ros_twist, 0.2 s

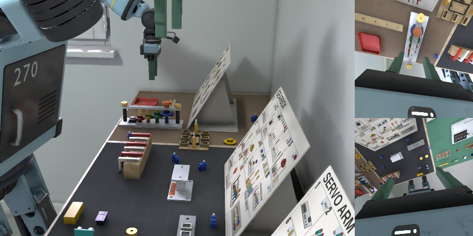R 431 -43 477, 0 0 -100, 0 -100 0, 110. L 197 597 203, -1 0 -100, 14 -99 0, 50. Base. Camera 650 -871 600, -22 91 -35, 97 24 0

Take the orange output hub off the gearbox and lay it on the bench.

right_twist: {linear: {x: 0.000, y: 0.000, z: 0.000}, angular: {x: 0.00, y: 0.00, z: 0.00}}
right_gripper: {position: 0.110}
left_twist: {linear: {x: 0.130, y: 0.019, z: -0.096}, angular: {x: 0.00, y: 0.00, z: 0.00}}
left_gripper: {position: 0.050}
cmd_vel: {linear: {x: 0.000, y: 0.000}, angular: {z: 0.00}}
